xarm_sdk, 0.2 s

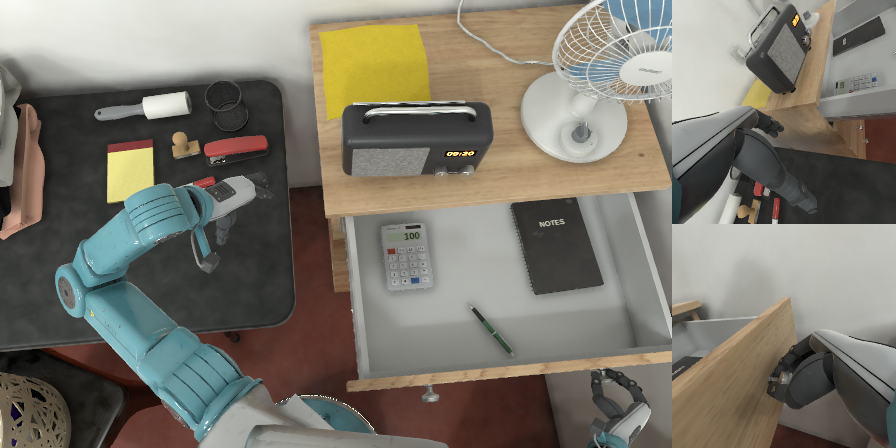R 588 -286 61, 56 56 -61, 71 -71 0, 17, tips 18 31 123, 22 57 123, 4 68 125. L 360 407 234, 0 0 -100, -100 0 0, 96, tips 15 12 123, 21 -106 124, 4 -106 125. Camera 236 86 1059, 25 21 -95, 64 -77 -1
right.set_servo_cartesian([588.4, -286.4, 61.4, 179.7, -52.2, 45.1])
right.set_gripper_position(149)
right.move_thumb(17.6, 30.9, 123.3)
right.move_index(21.8, 57.3, 122.9)
right.move_middle(4.3, 68.1, 125.2)
left.set_servo_cartesian([359.6, 406.9, 234.3, 180.0, -0.1, -90.0])
left.set_gripper_position(850)
left.move_thumb(15.2, 12.0, 123.1)
left.move_index(21.2, -105.7, 124.2)
left.move_middle(4.1, -106.2, 125.3)

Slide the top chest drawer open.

right.set_servo_cartesian([584.2, -293.8, 61.4, 179.9, -52.1, 44.9])
right.set_gripper_position(17)
right.move_thumb(14.5, 62.9, 109.3)
right.move_index(20.5, 46.5, 118.9)
right.move_middle(5.3, 50.0, 118.2)
left.set_servo_cartesian([359.3, 406.3, 234.7, 180.0, 0.0, -90.0])
